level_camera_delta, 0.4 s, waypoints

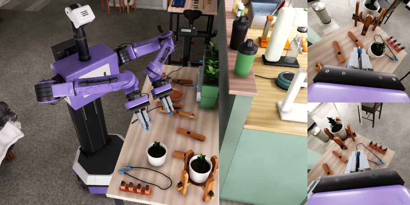R -41 819 742, 38 68 -62, -86 0 -51, 11. L 70 869 889, 38 68 -63, -86 0 -51, 11. Base. Camera 1086, -1 68 73, 100 1 0

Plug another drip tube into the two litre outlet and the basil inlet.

R500500500500500500489 L500500500500500500489
